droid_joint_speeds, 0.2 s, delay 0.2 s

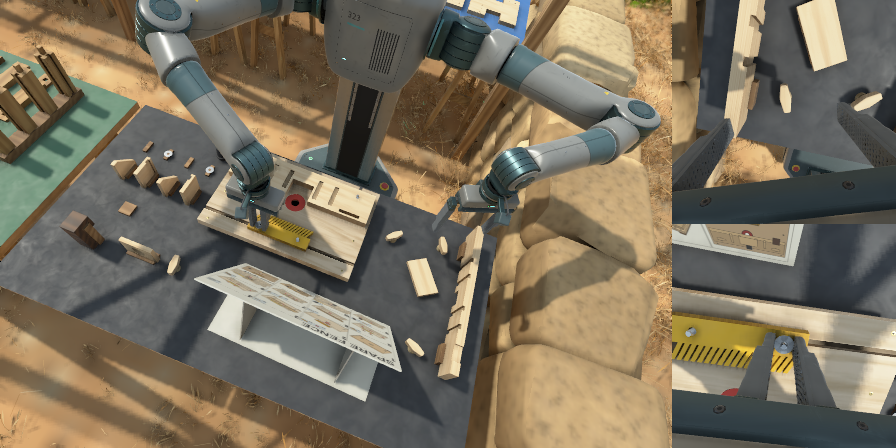R joints 101 22 -113 90 -79 72 -116, 646 -95 878, 0 0 -100, 0 -100 0, 23. L joints 105 73 -103 123 -86 89 71, 470 408 941, 0 0 -100, 38 -93 0, 128. Torso joints 659. Base. Camera 1047 154 1748, -48 -6 -87, -34 93 13

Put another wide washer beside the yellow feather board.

[0.00, 0.00, 0.00, -0.01, 0.00, 0.01, 0.00, 0.67, 0.00, 0.00, 0.00, 0.00, 0.00, 0.00, 0.00, 0.00, 0.000, 0.000, 0.000, 0.00]
